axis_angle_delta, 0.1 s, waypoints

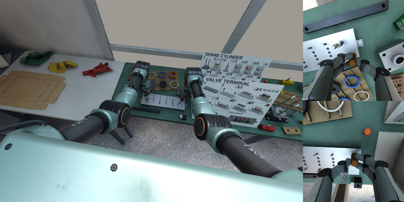R 599 -129 68, 0 0 -100, 11 -99 0, 6, tips 0 -12 145, 12 12 146, -12 10 146. L 598 141 68, 0 0 -100, 29 96 0, 6, tips 0 13 145, 12 -9 146, -12 -12 146. Base. Camera 121 12 788, 50 8 -86, 17 -99 0

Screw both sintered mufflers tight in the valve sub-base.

right position: 0.3 0.0 0.1; rotation: 0.00 0.00 -1.00 52.1; gripper: 0.0; thumb: 0.0 0.3 -0.2; index: 0.0 -0.2 -0.1; middle: 0.0 -0.2 -0.1
left position: 0.2 -0.1 0.1; rotation: 0.00 0.00 -1.00 52.5; gripper: 0.0; thumb: 0.0 -0.3 -0.1; index: 0.0 0.1 -0.1; middle: 0.0 0.2 -0.1
base: 0.0 0.0 0.0
